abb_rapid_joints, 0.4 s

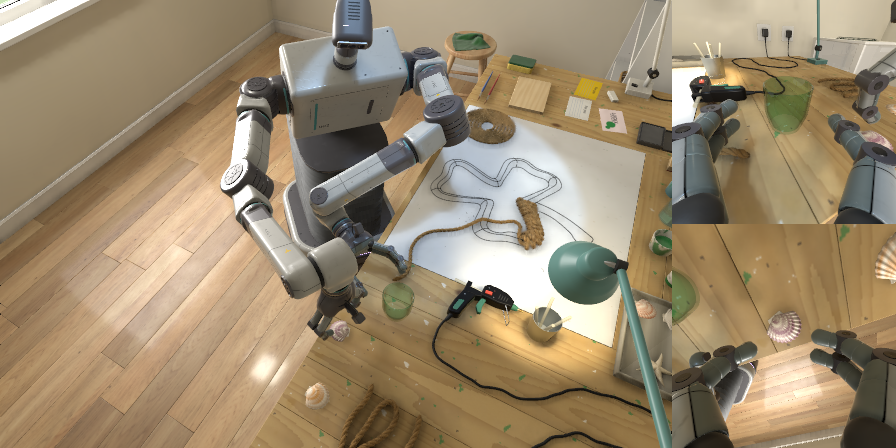R joints 110 19 -57 40 -118 105 -101, 827 -209 51, 1 1 -100, 45 -89 0, 54, tips 0 -36 134, 12 35 135, -12 35 135. L joints 126 -8 -110 80 -151 98 20, 754 -79 59, 93 32 -17, 32 -95 -1, 100, tips 0 59 146, 12 -58 146, -12 -58 146. Torso joints 54. Camera 1262 -301 945, -62 14 -77, 26 96 -4
T_ROB_R: MoveAbsJ [109.9,18.8,-56.9,39.8,-118.0,104.7,-101.0], vmax, fine, tool0;
T_ROB_R: g_MoveTo 54.5;
T_ROB_R: Set_thumb [0.0,-36.5,133.8];
T_ROB_R: Set_index [11.5,35.1,134.6];
T_ROB_R: Set_middle [-11.5,35.1,134.6];
T_ROB_L: MoveAbsJ [126.5,-8.3,-109.8,79.6,-151.2,98.3,20.3], vmax, fine, tool0;
T_ROB_L: g_MoveTo 100.0;
T_ROB_L: Set_thumb [0.0,58.8,145.6];
T_ROB_L: Set_index [11.5,-58.3,146.4];
T_ROB_L: Set_middle [-11.5,-58.3,146.4];
Set_torso [54.0];

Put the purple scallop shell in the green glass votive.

T_ROB_R: MoveAbsJ [110.4,17.4,-57.3,37.3,-118.6,104.3,-102.3], vmax, fine, tool0;
T_ROB_R: g_MoveTo 55.3;
T_ROB_R: Set_index [11.5,35.4,134.6];
T_ROB_R: Set_middle [-11.5,35.4,134.6];
T_ROB_L: MoveAbsJ [127.1,-9.5,-111.1,77.7,-149.1,97.8,21.5], vmax, fine, tool0;
T_ROB_L: g_MoveTo 100.2;
T_ROB_L: Set_thumb [0.0,59.1,145.0];
T_ROB_L: Set_index [11.5,-58.4,146.3];
T_ROB_L: Set_middle [-11.5,-58.4,146.3];
Set_torso [53.0];
